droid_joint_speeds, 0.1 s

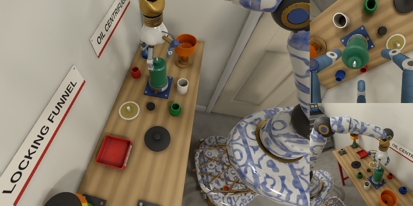R joints 23 30 -19 78 10 73 -56, 477 -302 209, 0 1 -100, 97 22 0, 88, tips 0 -52 147, 45 26 147, -45 26 147. Torso joints 524. Base. Camera 474 164 665, 3 -51 -86, -100 4 -6

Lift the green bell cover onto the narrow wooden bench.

[0.09, 0.06, 0.00, -0.04, 0.02, -0.03, -0.09, 0.38, 0.000, 0.000, 0.000, 0.000, 0.000, 0.000, 0.000, 0.000, 0.000, 0.000, 0.000, 0.000, 0.00]
